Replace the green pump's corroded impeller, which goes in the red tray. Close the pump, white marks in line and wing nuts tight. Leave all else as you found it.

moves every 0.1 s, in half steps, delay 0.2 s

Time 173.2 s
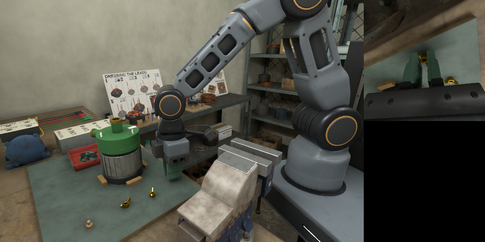C520 R492582363500600500541499409013e556478369

hold
hold
R497502499500500500510
R497502499500500500505
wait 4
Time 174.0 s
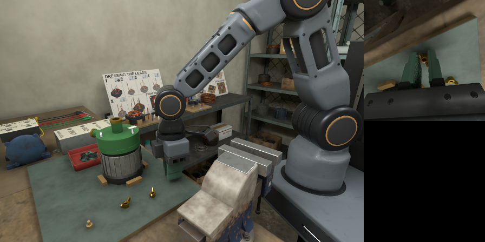C520 R492582364500600499541499409018e556478369

R499500498500488500500
R499498498503470501500
R500498500503460501500
R499500498500456500500
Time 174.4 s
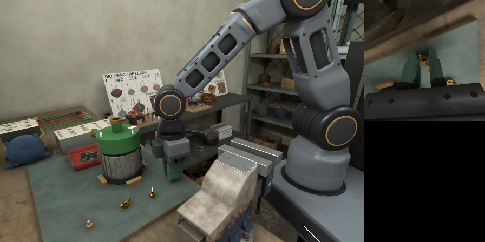C520 R492581364500600500547500412017e556478369

R499500498500466500500
hold
R499502498500496500500
hold
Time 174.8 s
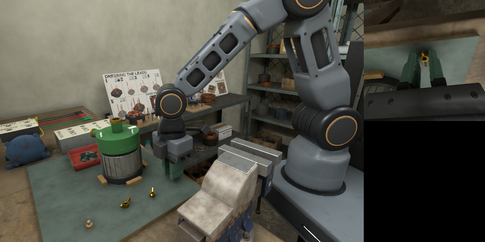C520 R492581364500600500569500428017e557478369

hold
R497502499500502500494
hold
hold
R499502498
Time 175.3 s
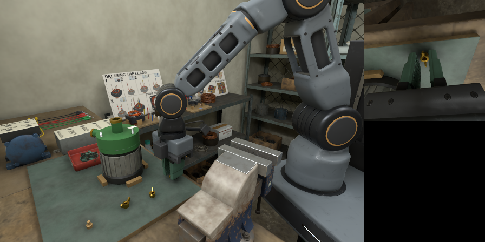C520 R492581364500600500569500428017e557478369

hold
R499502498502500499496
hold
R497502499500500500497
